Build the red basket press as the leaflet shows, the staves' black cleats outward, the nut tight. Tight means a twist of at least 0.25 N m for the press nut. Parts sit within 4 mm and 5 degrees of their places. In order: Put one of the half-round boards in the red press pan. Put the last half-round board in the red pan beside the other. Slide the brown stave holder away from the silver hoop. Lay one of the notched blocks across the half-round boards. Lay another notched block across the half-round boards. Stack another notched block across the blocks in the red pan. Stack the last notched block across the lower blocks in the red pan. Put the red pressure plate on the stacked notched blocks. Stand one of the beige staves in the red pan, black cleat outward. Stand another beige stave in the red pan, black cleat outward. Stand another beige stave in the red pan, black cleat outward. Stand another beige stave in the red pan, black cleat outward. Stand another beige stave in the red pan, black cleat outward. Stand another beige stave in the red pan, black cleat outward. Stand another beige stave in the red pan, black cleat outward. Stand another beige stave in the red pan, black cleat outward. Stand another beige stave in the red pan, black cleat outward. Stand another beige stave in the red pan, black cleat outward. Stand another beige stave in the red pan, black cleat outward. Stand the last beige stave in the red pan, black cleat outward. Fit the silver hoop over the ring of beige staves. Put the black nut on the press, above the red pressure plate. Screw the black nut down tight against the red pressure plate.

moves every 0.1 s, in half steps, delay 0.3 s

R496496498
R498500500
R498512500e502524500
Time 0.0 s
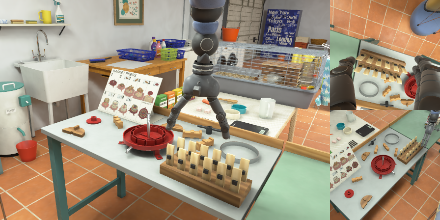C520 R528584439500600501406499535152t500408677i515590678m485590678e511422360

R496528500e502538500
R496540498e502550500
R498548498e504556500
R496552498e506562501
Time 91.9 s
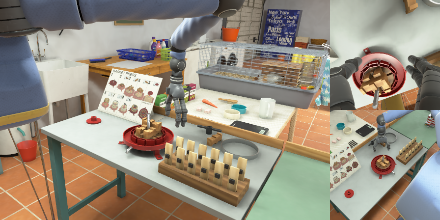C520 R517619548498600500535501406122t500427676i515571678m485571678e540484453

R616526511500572496500
R616528511498572496500
R611530512498570498500
R595530512500560496500
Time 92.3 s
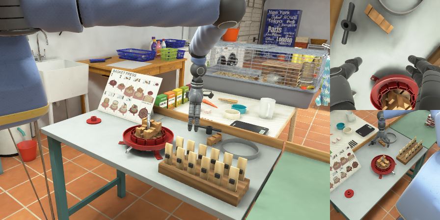C520 R542624551499600501482501402122t500427676i515571678m485571678e541491451

R572530508500546496500
R544524505500528496500
R518516502500512498500
R504504502500504498500
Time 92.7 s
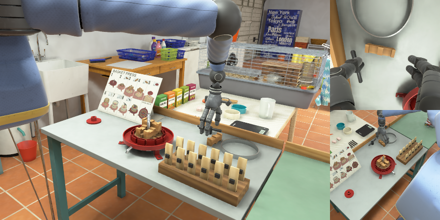C520 R565631553499600500439500421122t500427676i515571678m485571678e540501455

hold
R496498500
hold
hold
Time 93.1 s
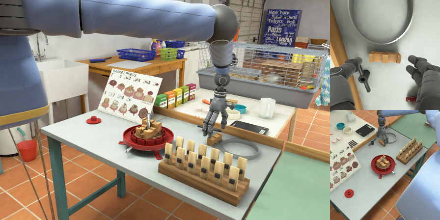C520 R570635554499600500432500427122t500427676i515571678m485571678e539505458

hold
R498506500
R496516500
R496522500e493514511
R496520500
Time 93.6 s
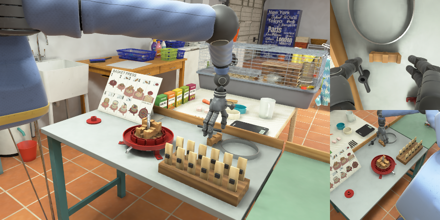C520 R570635554500600500432500427122t500427676i515571678m485571678e539505458

R498520500
R496524500
R496522500
R498516502
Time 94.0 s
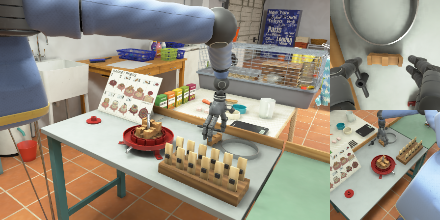C520 R569640554500600500432500427122t500427676i515571678m485571678e538507459

R498508500500500498500
hold
hold
hold
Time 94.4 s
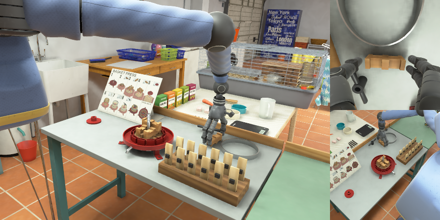C520 R570645554500600500432500427122t500427676i515571678m485571678e538510460

hold
Rt500508500i500496500m500496500
Rt500514500i500489500m500488500
Ri500489500
Rt500500501i500501500m500500501
Rt500501500i500499500m500499500
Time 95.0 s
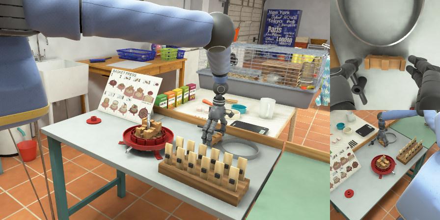C520 R569645554500600500432500427121t500428676i515571678m485571678e538510460

Rt500509500i500492500m500492500
Rt500520499i500483500m500483500
Rt500497500i500499500m500501500
Rt500503500i500497500m500496500
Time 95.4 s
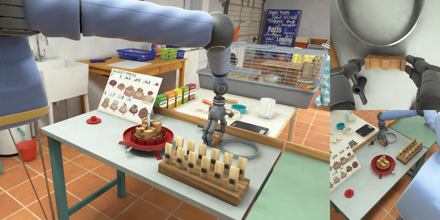C520 R569645554500600500432500427107t500436677i515565678m485564679e538510460

Rt500511500i500491500m500490500
Rt500522499i500485500m500484500
hold
Ri500485500m500484500
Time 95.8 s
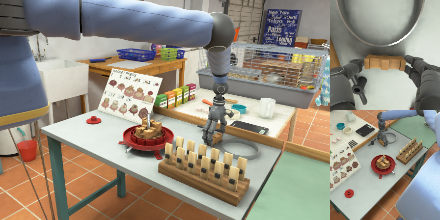C520 R569645554500600500432500427099t500439677i515560678m485560678e538510460

R496492500t500517499m500489500
R492488499t500514499i500487499m500490499
R480474496502506500500t500512500i500489500m500492500
R465458492502516500500t500510500i500491500m500494500
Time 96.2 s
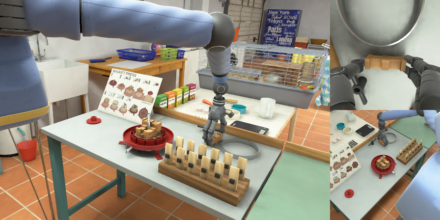C520 R569645554500600500432500427095t500441677i515560678m485557678e538510460

R439442485502528502500t500508500i500493500m500495500
R416436479502536504500t500506500i500495500m500496500
R400432477502542504500m500496500
R394432476502546504500e511486451
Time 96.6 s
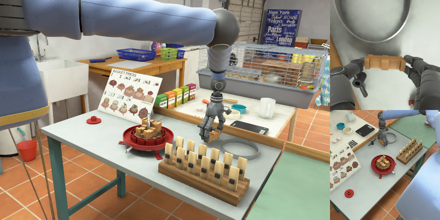C520 R565639552500600501426501432096t500440677i515559678m485558678e539508456

R390432476504548504500t500508500m500494500e510484447
R388432474504548504500t500509500i500494500m500493500e509486455
R390432474504548502500t500510500i500493500e506476462
R390432476504548502500m500492500
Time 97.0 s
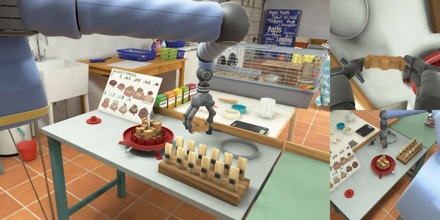C520 R544625547499600504409501459098t500439677i515559678m485560678e543503443

R390432474504548502500t500511500
R388432474504548504500
R386438476504550502500
R384446475504550502500
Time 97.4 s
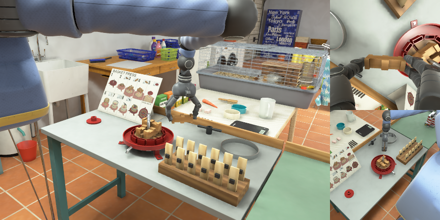C520 R521612542501600508400501493097t500440677i515559678m485559678e544498434

R382464475504550500500e490412539
R384482475502550500500e486386557
R394512476502546500500e485436563
R414544479502536500500e493512549
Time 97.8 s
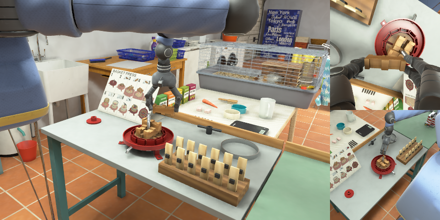C520 R498600536503599512404500529097t500440677i515559678m485559678e545496432

R449566486502522502500e496548534
R475568491500510502500
R488548497
R494522499500500500500
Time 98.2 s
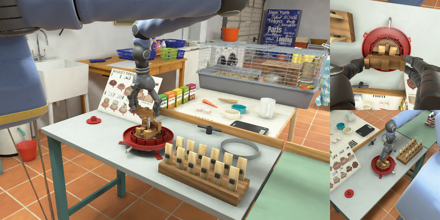C520 R479605531508599512417499555097t500440677i515559678m485559678e542484445

R494506499
hold
hold
hold
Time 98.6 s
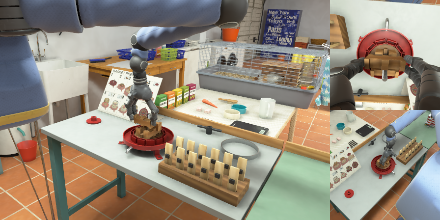C520 R478614531507599512418499557097t500440677i515559678m485559678e541491449

hold
hold
hold
R501500508
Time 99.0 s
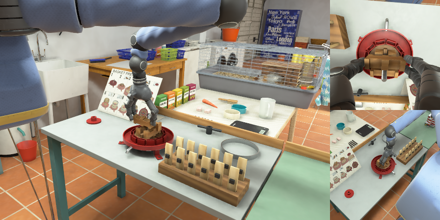C520 R477614531507599512418499557097t500440677i515559678m485559678e541491449

R506506515
R508512519
R508516517
R503516510498500500500
R500512504
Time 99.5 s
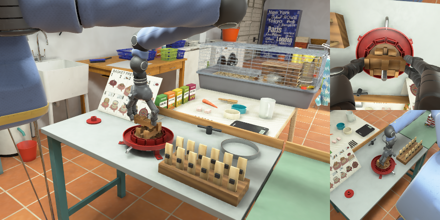C520 R478615532507599512418499557097t500440677i515559678m485559678e541492449

hold
hold
hold
R498498502
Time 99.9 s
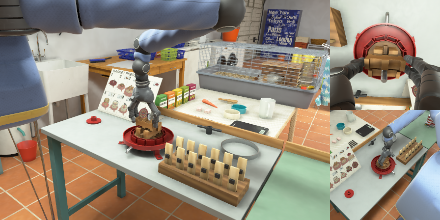C520 R480619534507599511418499557097t500440677i515559678m485559678e541494451

hold
hold
hold
Rt500510500
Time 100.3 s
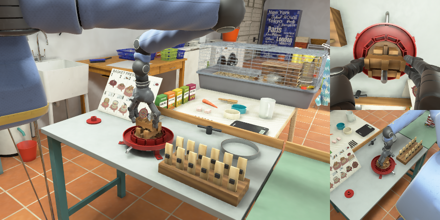C520 R480619534507599511418499557097t500440677i515559678m485559678e541495451

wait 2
R498502502504502496500
R498508502507502495500
R496512502
R498510502
R496506500
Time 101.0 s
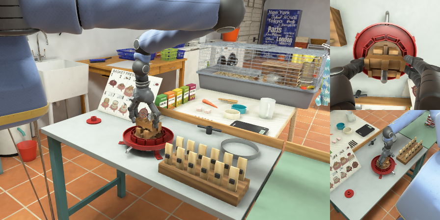C520 R480619535508599512418499558097t500440677i515559678m485559678e541495451

R496502498
R496500500494500503500
R500502502487500509500e497494514
R499502506485500510500
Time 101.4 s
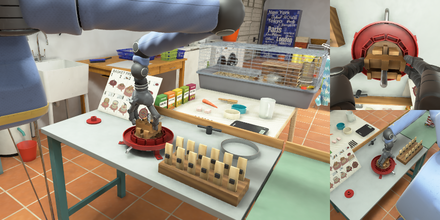C520 R480622535509599513419499558097t500440677i515559678m485559678e541497451

R501504506487500511500
R500502504491500507500
R498502500
R498500500
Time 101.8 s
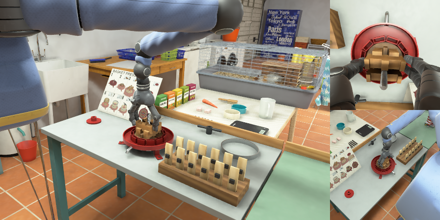C520 R480623535504600506419500558097t500440677i515559678m485559678e540496454

hold
hold
Rt500505500i500496500m500496500
Rt500501500i500500501m500500501
Rt500498500i500502500m500502500
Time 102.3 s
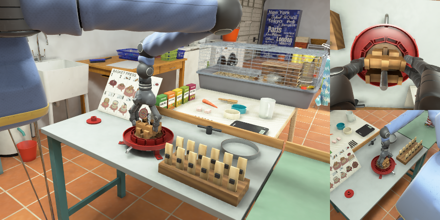C520 R480623535501600502419500558097t500440677i515559678m485559678e540496455

Rt500497500i500503500m500503500
Rt500496500i500503500m500503500
Rt500492500i500507500m500507500
Rt500485500i500515500m500515500
Ri500517500m500517500
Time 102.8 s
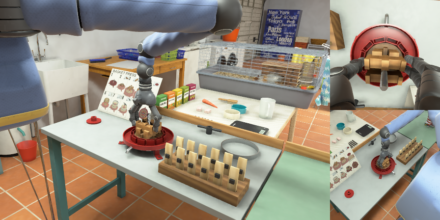C520 R480624535501600502419500558102t500438677i515562678m485562678e540497455

Rt500488500
hold
hold
hold
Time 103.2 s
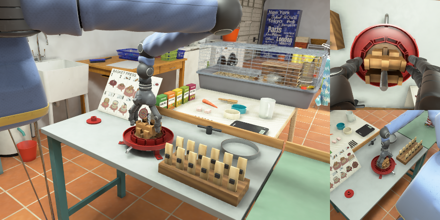C520 R480624535501600502419500558128t500425677i515575679m485575679e540497455

hold
hold
hold
hold
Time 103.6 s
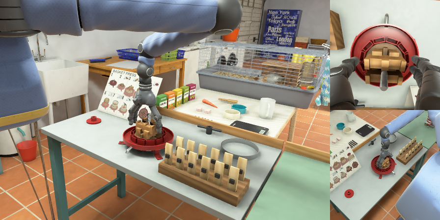C520 R480624535501600502419499558140t500418677i515581678m485581678e540497455

R498492500t500510500i500493500m500493500
R496484502t500513500i500489500m500489500
R491462505i500489500m500489500
R485440512t500506500i500489500m500489500
R469424527t500503500i500489500m500489500
R453422541t500503500i500489500m500489500e478446554
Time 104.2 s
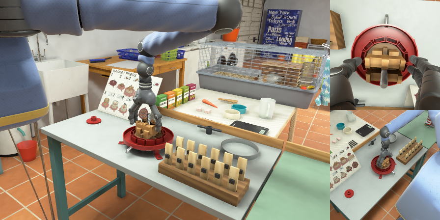C520 R480622535501600502419499558122t500428677i515573679m485573679e540496455

R437440558t500505500i500489500m500489500e465428583
R424466568498500500500t500507500i500489500m500489500e457444598
R415496575t500509500i500489500m500489500e452486605
R415514577t500509500i500489500m500489500e453516602
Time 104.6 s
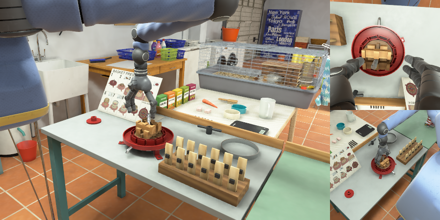C520 R473607542501600503419500558105t500433677i515560678m485560678e538487461

R415528577t500509500i500488500m500488500e447532603
R415534575500500500500t500508500i500488500m500488500e443536600
R411538577t500508500i500495500m500495500e437540600
R411538577t500511500i500494500m500494500e436540592
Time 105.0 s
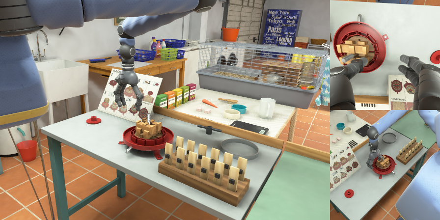C520 R456607558501600501419500558083t500442677i515548678m485548678e527481484

R411538577t500511500e430544587
R413536577500500500500t500502500i500499500m500499500e429540583
R415536577t500505499i500494499m500494499e427540579
R415536579t500504500i500499500m500499500e423536576
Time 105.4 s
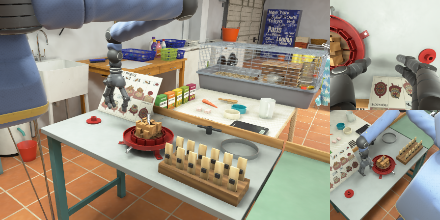C520 R437615574501600500419501558063t500453677i515539679m485539679e513488505

R411542577502500500500t500507499i500495499m500495499e416542573
R413538577t500514497i500492498m500492498e412538569
R420538574502500500500t500502500i500501500m500501500
R424538568
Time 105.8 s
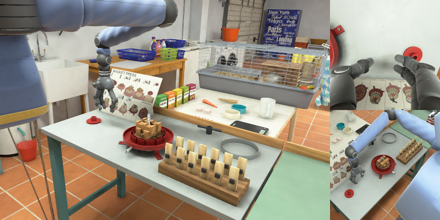C520 R419624591501600499419501558053t500459677i515535678m485535678e496496523

R438540554i500506501m500506501
R456534537502500500500
R478524520
R489512507t500499500
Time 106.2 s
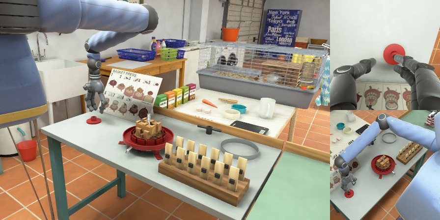C520 R402632606501600499419501558048t500464676i515534678m485535678e477504537

hold
hold
R500498498
hold
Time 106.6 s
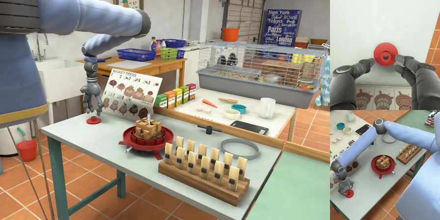C520 R398637610501600499419501558052t500462677i515536678m485536678e469509541

hold
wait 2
R500498496
hold
R500498498
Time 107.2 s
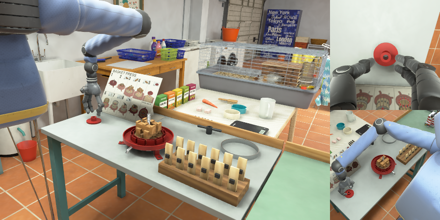C520 R398637610500600500419500558052t500462677i515536678m485536678e469509540

hold
hold
R496504498
R494510495
R494512495
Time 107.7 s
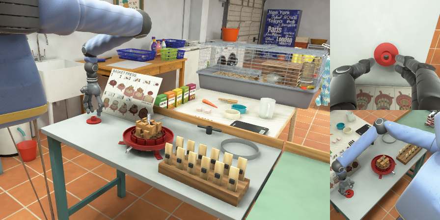C520 R398637609500600500419500558052t500462677i515536678m485536678e470509540

R496510496e493504505
R496510498
R496512498
R498516500
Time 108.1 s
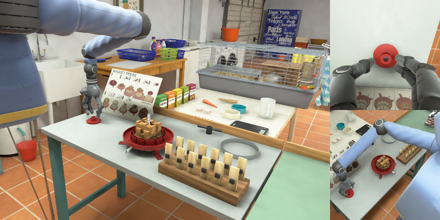C520 R398640609500600500419500558052t500462677i515536678m485536678e469511540

R498522498
R498520498
R498516498
hold
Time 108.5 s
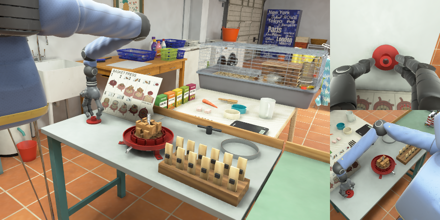C520 R398643609500600500419501558052t500462677i515536678m485536678e469512541

hold
hold
Rt500505500i500495500m500495500
hold
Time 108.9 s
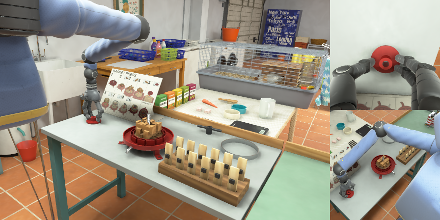C520 R397646609500600500419500558052t500462677i515536678m485536678e468514541

Rt500505500
Rt500505500i500495500m500495500
Rt500505500i500495500m500495500
Rt500505500
Rt500505500i500495500m500495500
